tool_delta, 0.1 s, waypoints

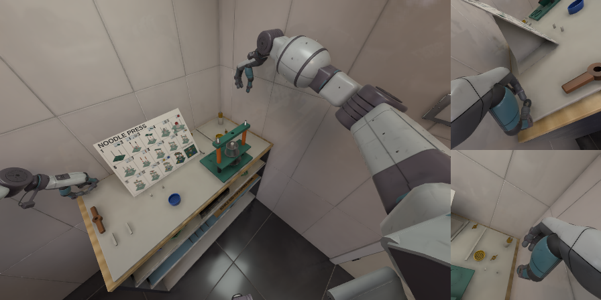R 103 357 836, 0 100 0, -55 0 84, 48, tips 21 23 153, 34 92 154, 10 92 155. L -689 685 380, -10 99 7, -65 -1 -76, 7, tips 24 -38 134, 27 -76 135, 9 -55 81. Base. Head -15 46. Camera 1540, 0 72 70, 100 0 0

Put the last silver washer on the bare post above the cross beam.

R500500500500500500501t500500500i500500500m500500500 L519497483500500500493t500496499i501504498m500500500 B500499500 E501500
